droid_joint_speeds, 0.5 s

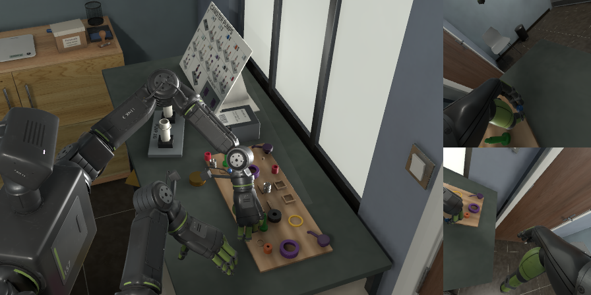R joints 107 19 -76 111 -106 103 -92, 427 -2 230, 0 0 -100, 100 0 0, 96, tips 15 -12 123, 21 106 124, 4 106 125, -13 107 122, -28 104 102. L joints -56 130 36 97 147 -38 -63, 485 235 48, 0 1 -100, -35 93 1, 11, tips 15 -32 125, 24 -57 125, 6 -58 126, -10 -41 62, -21 -40 55. Torso joints 371. Base. Camera 565 -705 1183, -11 75 -65, 99 15 0

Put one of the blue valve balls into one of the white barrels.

[0.00, 0.00, 0.00, -0.01, 0.00, -0.01, -0.01, 0.00, 0.000, 0.000, 0.000, 0.000, 0.000, 0.000, 0.000, 0.000, 0.000, 0.000, 0.000, 0.000, 0.000, 0.000, 0.000, 0.98, -0.58, -0.67, 0.62, -0.41, -0.22, 0.24, 1.00, 0.000, 0.000, 0.000, 0.000, 0.000, 0.000, 0.000, 0.000, 0.000, 0.000, 0.000, 0.000, 0.000, 0.000, 0.000, 0.000, 0.000, 0.000, 0.000]
